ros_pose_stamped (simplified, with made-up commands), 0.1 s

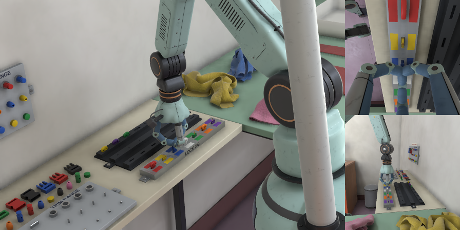R 353 -219 36, 0 0 -100, 69 -72 1, 0, tips 0 -6 131, 5 3 131, -6 3 131. Base. Camera -176 1067 855, 34 -82 -46, -94 -34 -7
pose: {position: {x: 0.3533, y: -0.2187, z: 0.0362}, orientation: {x: 0.928, y: 0.372, z: 0.001, w: 0.003}}
gripper: {position: 0.0000}
thumb: {thumb_x: 0.0000, thumb_y: -0.0060, thumb_z: 0.1309}
index: {index_x: 0.0052, index_y: 0.0032, index_z: 0.1311}
middle: {middle_x: -0.0055, middle_y: 0.0028, middle_z: 0.1313}
base: {forward: 0.0000, left: 0.0000, turn_left: 0.000}

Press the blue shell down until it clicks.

pose: {position: {x: 0.3522, y: -0.2178, z: 0.0342}, orientation: {x: 0.928, y: 0.371, z: -0.001, w: 0.001}}
gripper: {position: 0.0192}
thumb: {thumb_x: 0.0000, thumb_y: 0.0112, thumb_z: 0.1170}
index: {index_x: -0.0178, index_y: -0.0108, index_z: 0.1073}
middle: {middle_x: 0.0183, middle_y: -0.0107, middle_z: 0.1066}
